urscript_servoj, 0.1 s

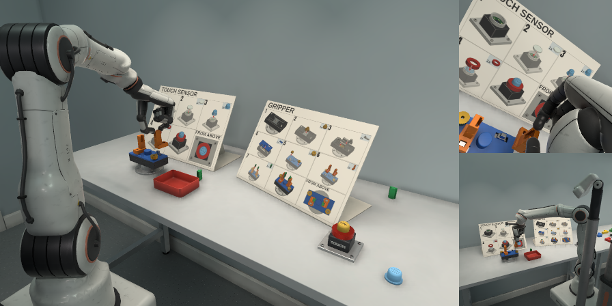R joints -32 4 101 -52 61 47, 601 237 161, 4 -1 -100, 97 -25 4, 6, tips 25 46 155, 25 83 157, 9 64 90, -15 61 80, -32 60 73. Torso joints 339. Base. Camera -219 -544 521, 80 47 -37, 50 -86 -1
servoj([-0.5640, 0.0638, 1.7544, -0.9075, 1.0705, 0.8167])
rq_move(244)
set_thumb([0.025, 0.046, 0.155])
set_index([0.025, 0.083, 0.157])
set_middle([0.009, 0.064, 0.090])
set_ring([-0.015, 0.061, 0.080])
set_little([-0.032, 0.060, 0.073])
set_torso([0.339])
set_base([0.000, 0.000, 0.0000])

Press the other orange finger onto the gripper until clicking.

servoj([-0.5695, 0.0765, 1.7644, -0.8526, 0.9780, 0.7967])
rq_move(255)
set_thumb([0.026, 0.063, 0.147])
set_index([0.028, 0.067, 0.148])
set_ring([-0.015, 0.061, 0.079])
set_little([-0.031, 0.059, 0.074])
